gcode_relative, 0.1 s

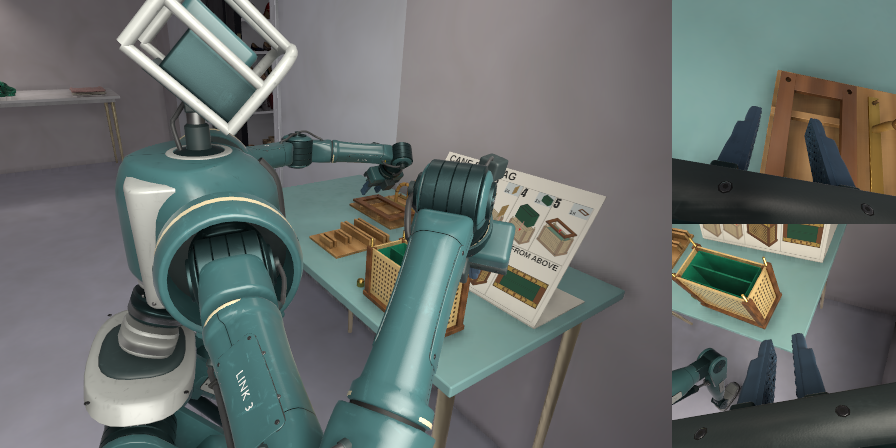R 353 -276 1041, 50 50 -71, 71 -70 1, 17. L 557 522 871, -13 69 -71, 98 18 0, 42. Base. Camera 23 -701 1321, 30 87 -40, 95 -31 2

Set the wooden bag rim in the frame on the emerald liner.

T2 G91 G1 X-0.1 Y0.5 Z-1.1
